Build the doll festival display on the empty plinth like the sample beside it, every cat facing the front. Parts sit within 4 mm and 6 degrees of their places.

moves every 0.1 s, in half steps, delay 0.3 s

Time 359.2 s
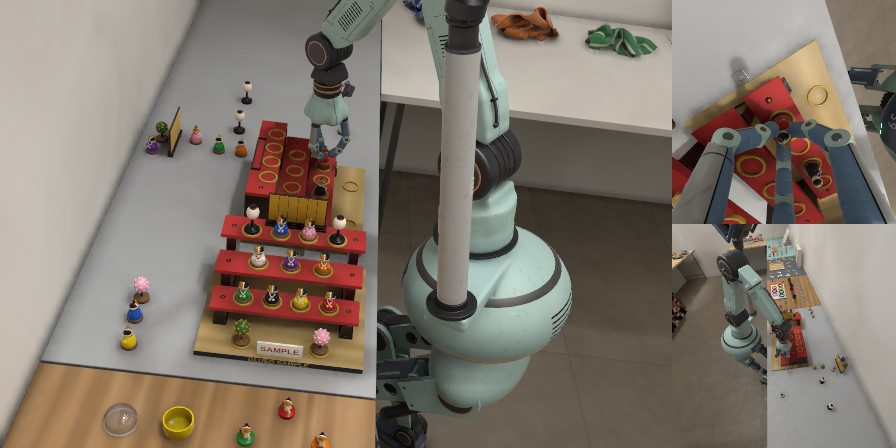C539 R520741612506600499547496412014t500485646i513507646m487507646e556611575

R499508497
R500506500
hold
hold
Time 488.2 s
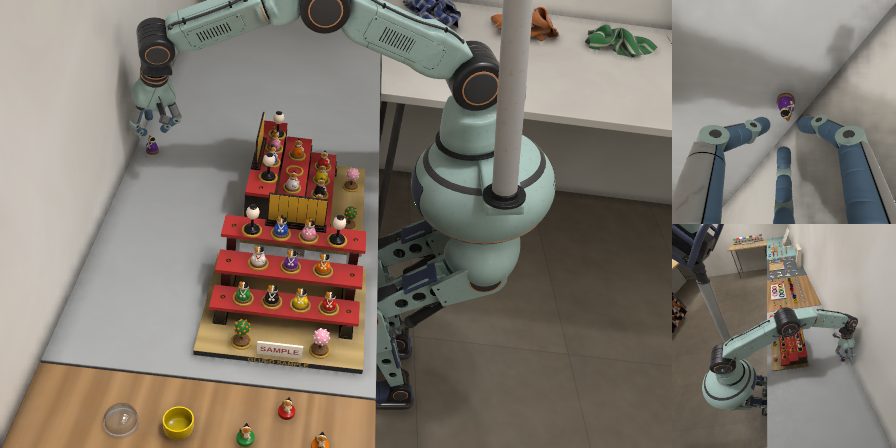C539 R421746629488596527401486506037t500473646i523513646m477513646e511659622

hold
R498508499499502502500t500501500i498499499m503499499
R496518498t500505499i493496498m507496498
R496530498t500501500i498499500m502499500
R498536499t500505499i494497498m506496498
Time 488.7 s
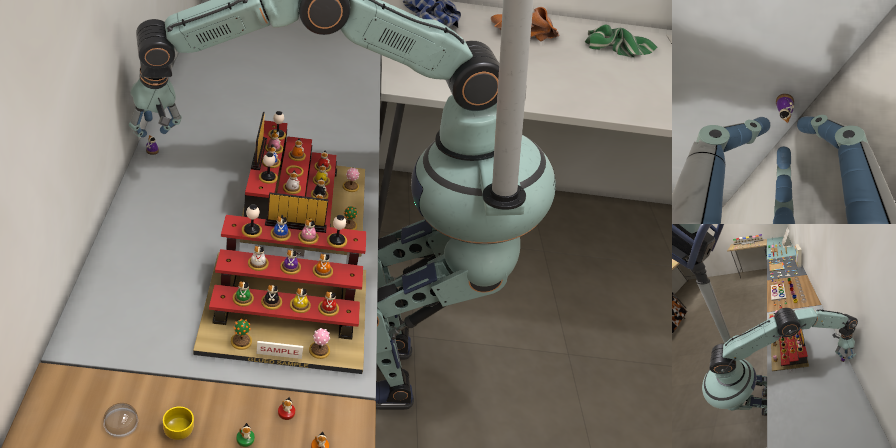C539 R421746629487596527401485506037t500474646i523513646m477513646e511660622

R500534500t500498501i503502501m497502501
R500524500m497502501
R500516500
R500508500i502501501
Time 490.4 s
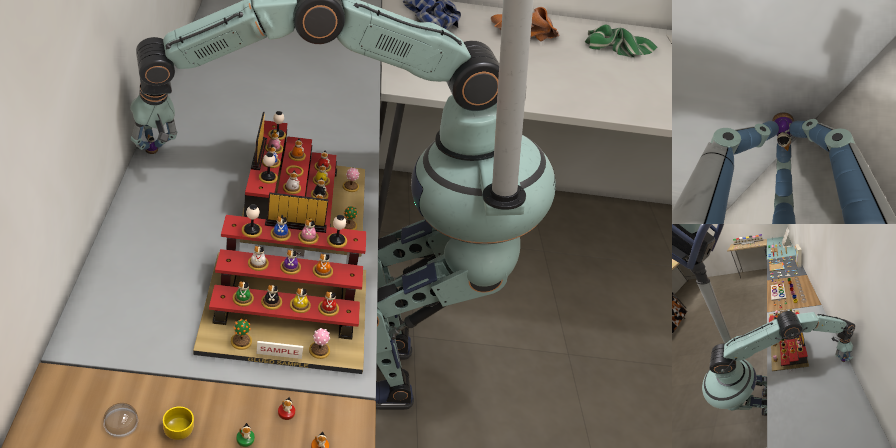C539 R420756629487596526401485507015t500484646i513508646m486508646e509665622

R518454493500486496500
R534440486498476490500
R551432478497464488500
R567426470496452483500m508494496
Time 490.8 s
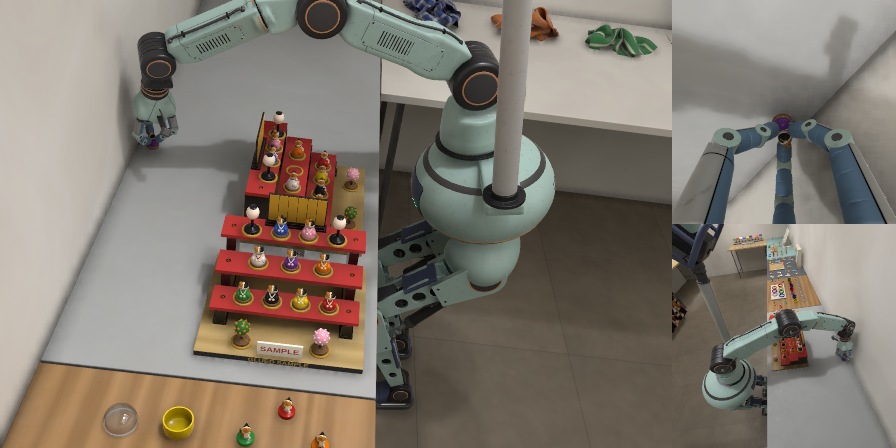C539 R422750628487596526401486502013t500485645i513507645m487508645e511659622

R582422466495444481500t500509496i490494494m510493494
R590424463493438482500t500510495i489493493m511492493
R593426462493434482500i488493493m512492493
R593426462492432483500
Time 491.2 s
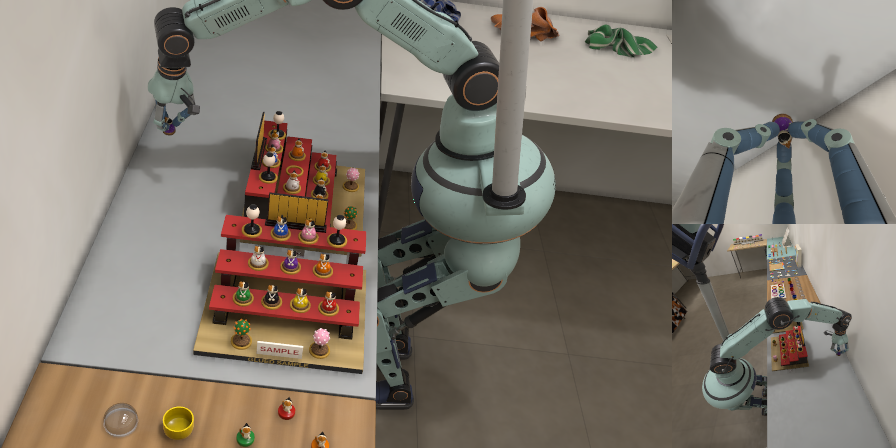C539 R436734622490598520405497469013t500485645i512507645m487507645e522640622

R592428459489432484500
R592428459489432484500
R594426460490430487500
R594432460490430489500
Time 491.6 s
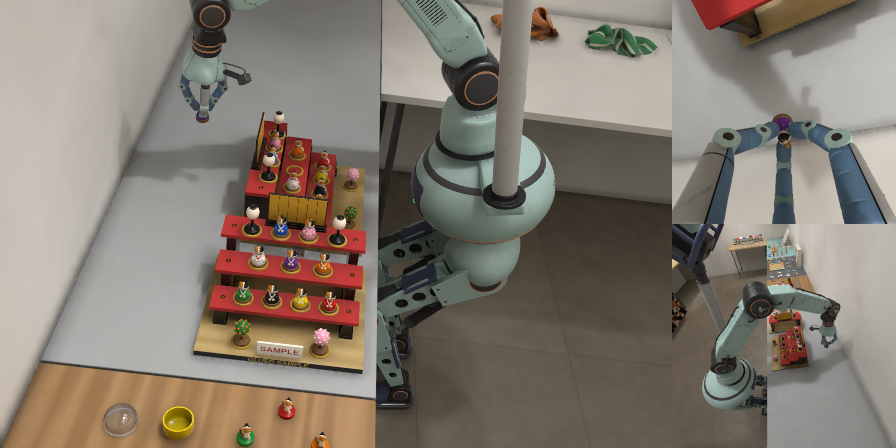C539 R457719613493599510432503427013t500485645i512507645m488507645e539622623

R594440460487430490500
R594458460486430492500
R594482460485430494500
R594516460485430495500
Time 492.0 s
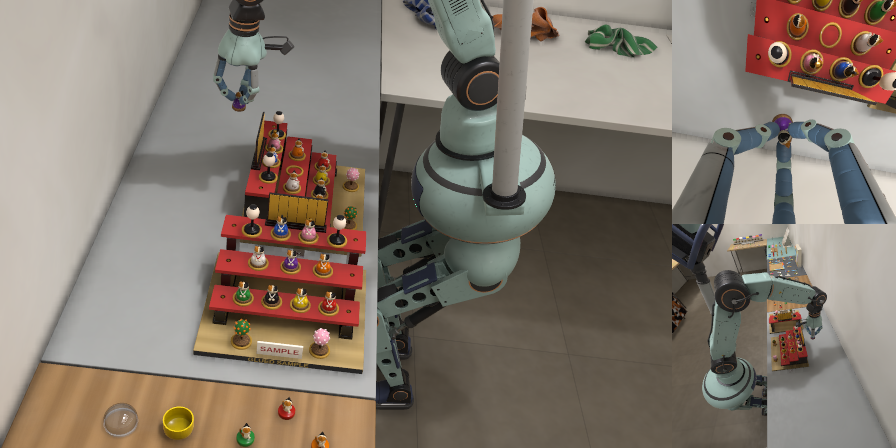C539 R477704604498600500478500402013t500485645i512507645m488507645e557611626

R589550460486432498500
R574574469487446499500
R550586480491464500500t500511495i489492494
R526584490494480499500
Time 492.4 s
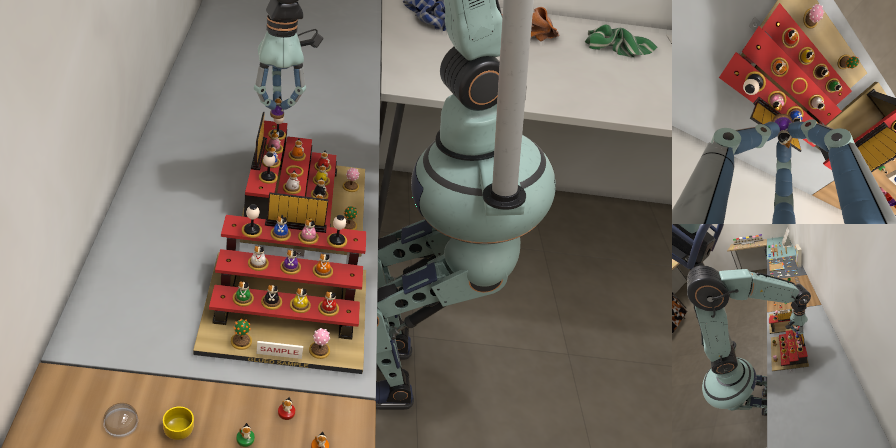C539 R495705596502600491523491403013t500485645i512507645m488507645e567607628

R511572496
R503554499m511491493
R500536500500500500500
R500522500
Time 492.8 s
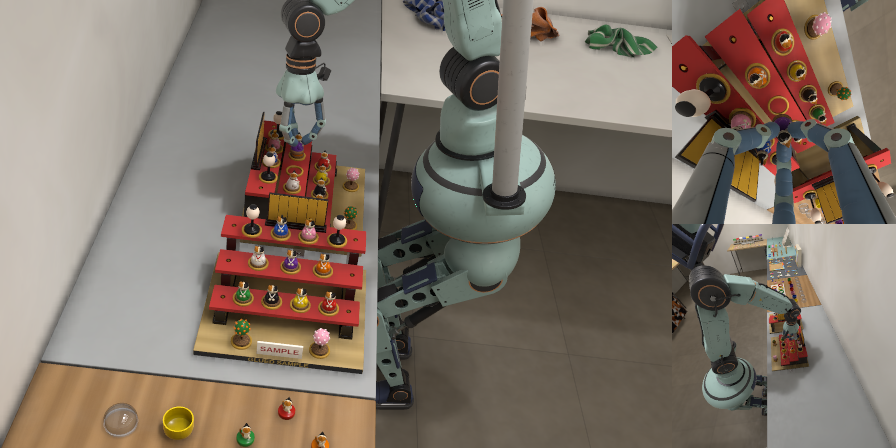C539 R504723592505599487546486412012t500486645i512506645m488507645e566607627

R500512500
hold
hold
R500500500
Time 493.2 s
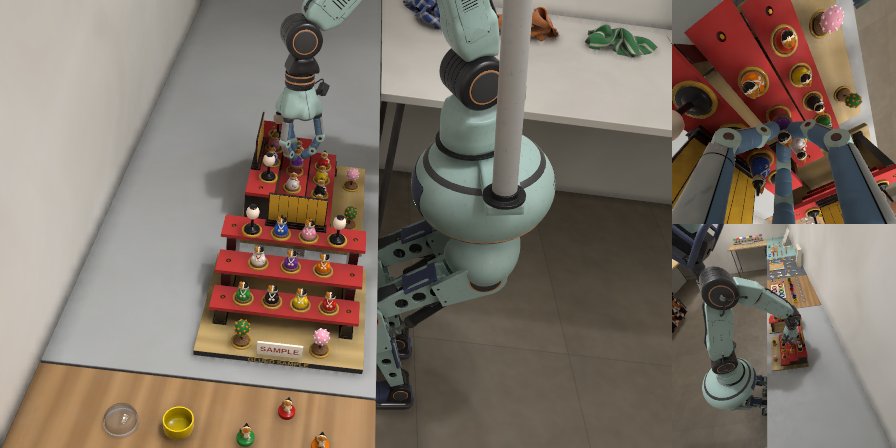C539 R504730592505599486546486412012t500485646i512506645m488507645e561609625

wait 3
R498500499507498499500
R496502498512496498500
R495504496512494497500
R496504498512496497500
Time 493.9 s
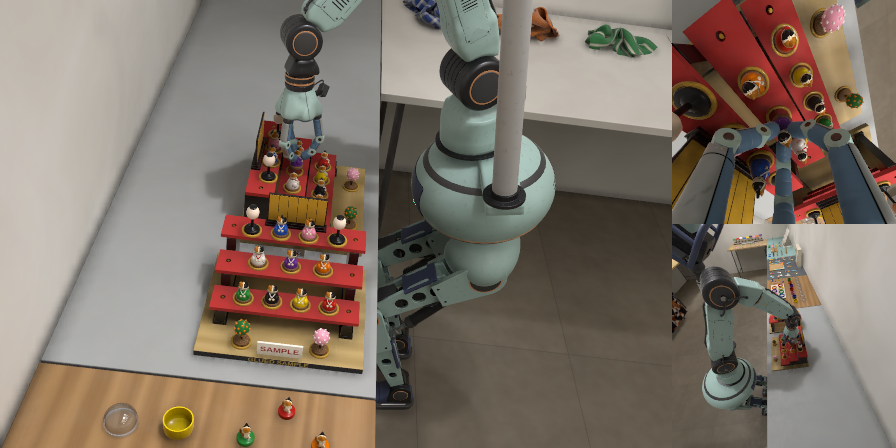C539 R504730592505599487546486412012t500485646i512506645m488507645e560610624

R496502498510498498500
hold
hold
hold
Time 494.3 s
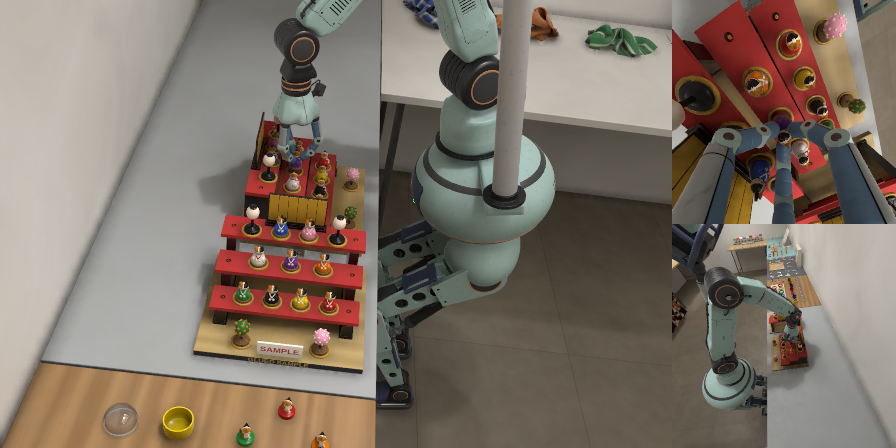C539 R503731592507600496549493413012t500485646i512506645m488506645e557611622

Rt500511494i490492494m510491494
hold
hold
R501504503500498500500
R501508503500496500500
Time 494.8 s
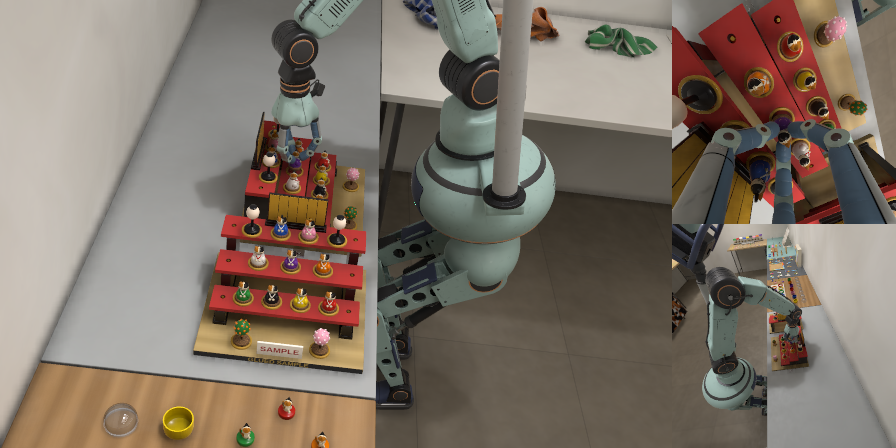C539 R504731591508600498549494413012t500485646i512506645m487506645e557611622

R502508501500496500500i489491493m510497495
R502506501
R501508498
R499508497
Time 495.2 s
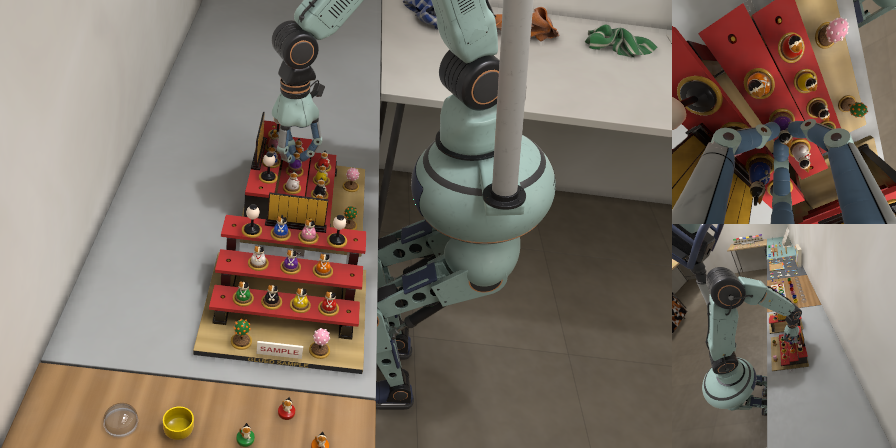C539 R504732592508600498550494414011t500486645i513506646m488503644e556611622

R499508497
R500506500
hold
Ri488491492m510498495
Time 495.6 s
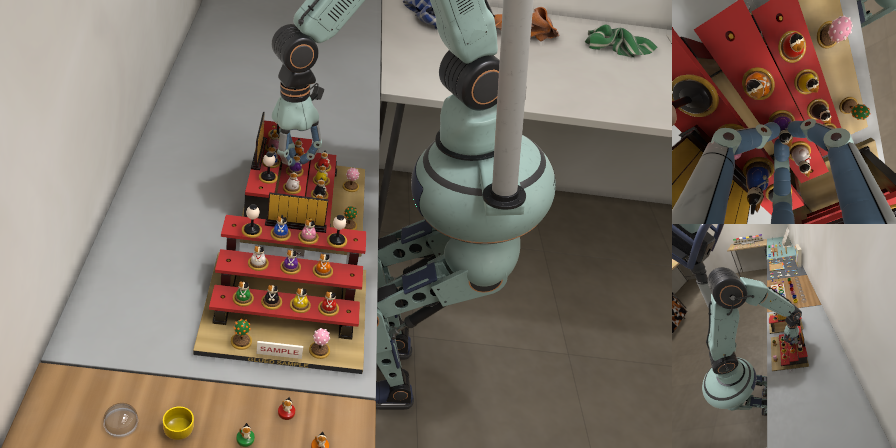C539 R504734591508600498551494414011t500486645i513506646m488504644e555612621

R500504500
hold
hold
R502502501500508500500
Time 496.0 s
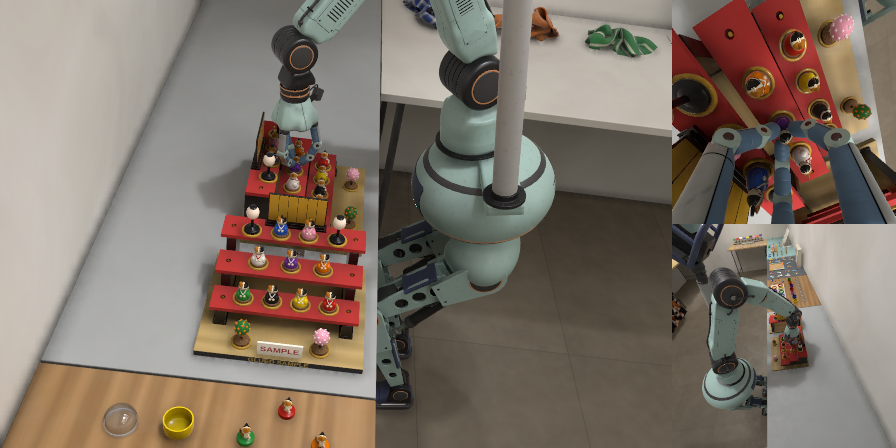C539 R504734591508600498551494414011t500486645i514506646m489504644e555612621

R502500501500514500500
R500500500500512500500i487491492m509498496
hold
R500502500
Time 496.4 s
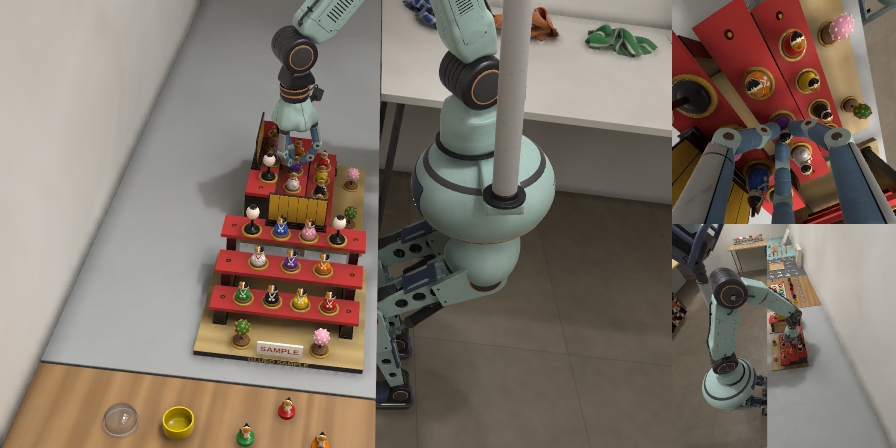C539 R504734591508600497547494412011t500486645i514506645m489505644e556612621

hold
hold
Rt500505497i493495496m504499498
Rt500499500i499500500m501500500
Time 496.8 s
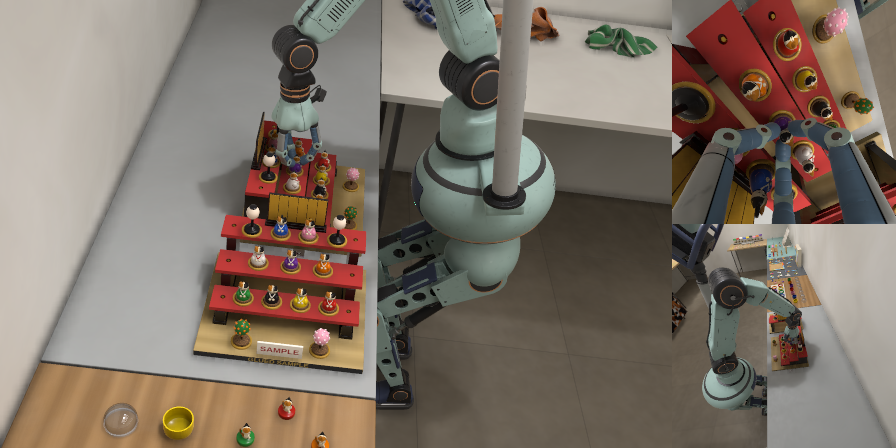C539 R504734591507600497544494410011t500486645i514506645m489505644e556612621

Rt500498500i502501500m498501500
Rt500497500i502501500m497502500
hold
Rt500499500
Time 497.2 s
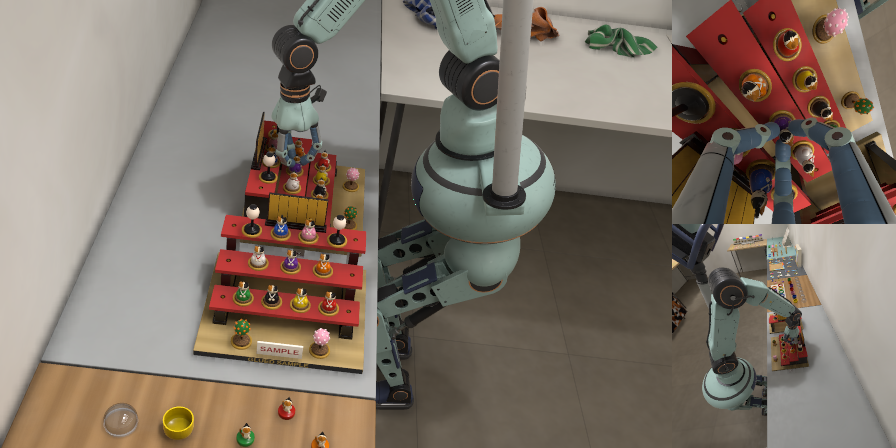C539 R504734591507600497544494410014t500485645i516506646m488505644e556612621

R500494500i501501500
R500484500t500498501i501502500m498502501
R500468500t500497501m497503502
R500452500t500497501i501502501m497503502
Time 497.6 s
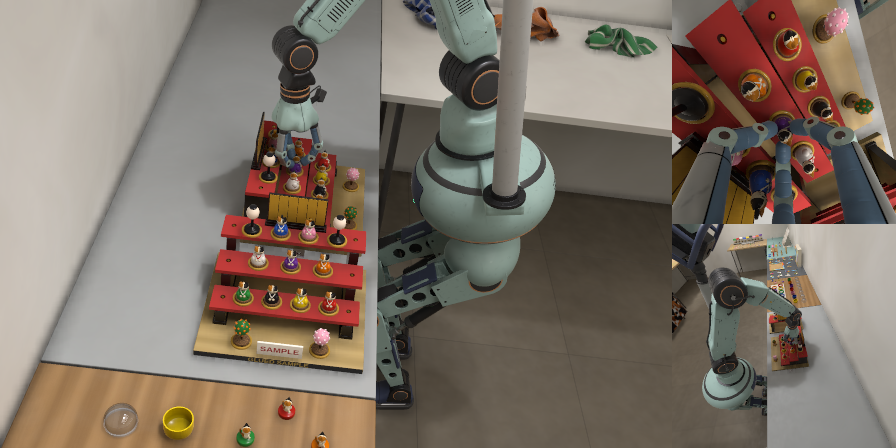C539 R504734591508600497544494410018t500483645i517507646m486507644e556612622

R500452500t500498501i501502501m497502502
R500462500
R500478500
R500490500
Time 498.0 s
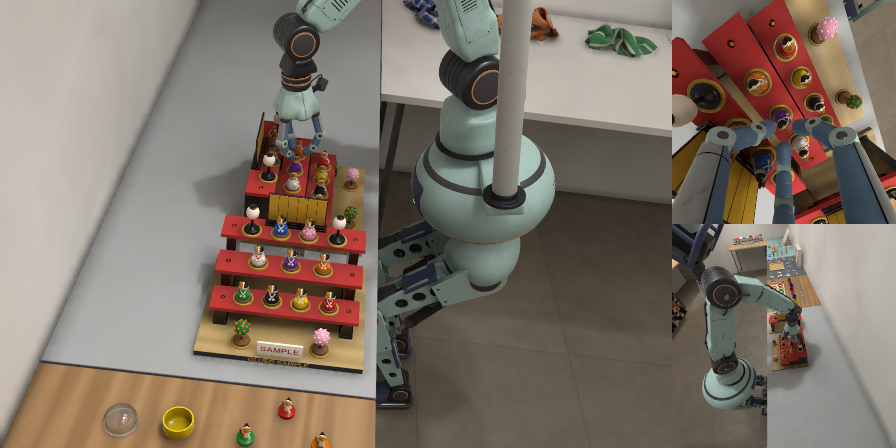C539 R504725591507600497544494410024t500480646i518510646m483510646e561609624

R498496499
hold
hold
hold
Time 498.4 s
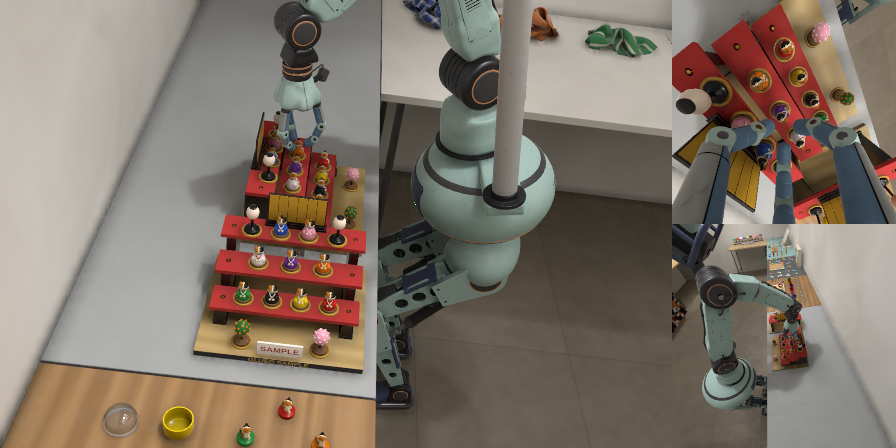C539 R504722591507600497544494410025t500479647i518510647m482510647e562609624

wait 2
R502502501500496504500t500495500i504503500m496503500
R504506502500490511500
R506510502499486517500i503502500
R504516502499484522500
R504532500500488515500
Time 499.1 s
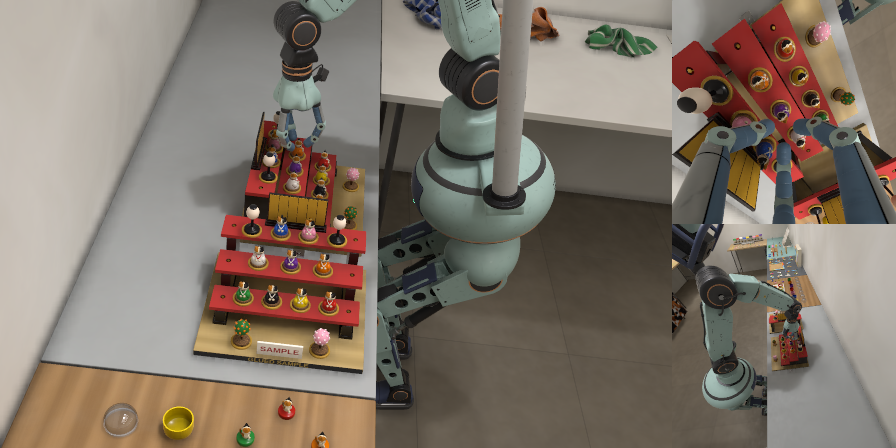C539 R504722591505600497546495411030t500477647i520511647m480511647e564608625

R503542499499494506500
R500540500
R499532502
R500520500
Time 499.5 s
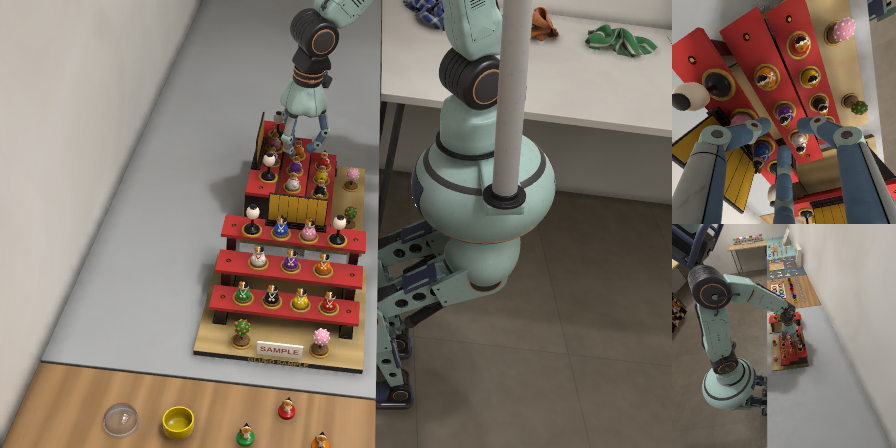C539 R504727592494600497555501416035t500474647i522513647m478513647e565608625

R500512500
R500506500
hold
hold
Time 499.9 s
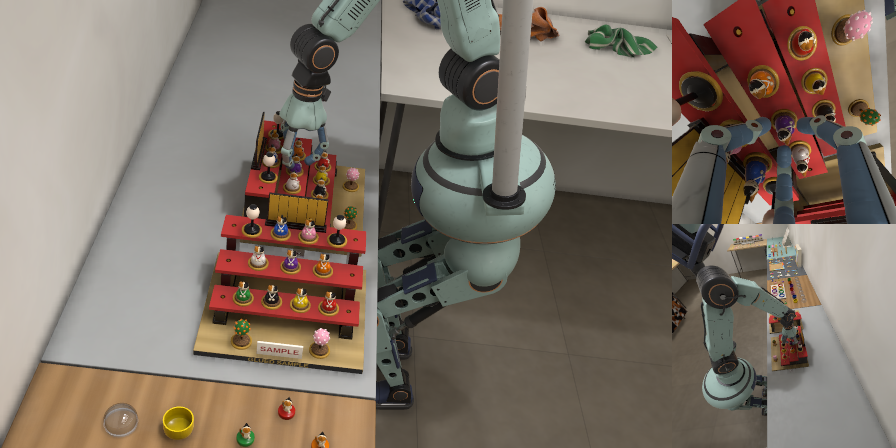C539 R504733592494600497555501416035t500474647i522513647m478513647e562609623

R500500500t500506500i495497500m505497500
Rt500512500i490494500m511494500
Rt500512500i490494500m510494500
Rt500503499i495497498m505497498
Rt500507496i490494494m510494494
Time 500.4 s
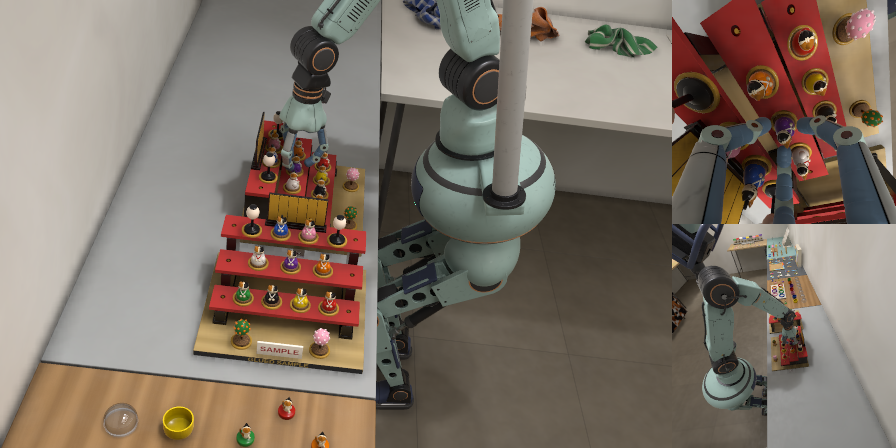C539 R504734592493600497555501416029t500478647i519512647m480512647e561609623

Rt500512493i484491490m515491490
Rm515491491
R500496500
R500494500500502500500
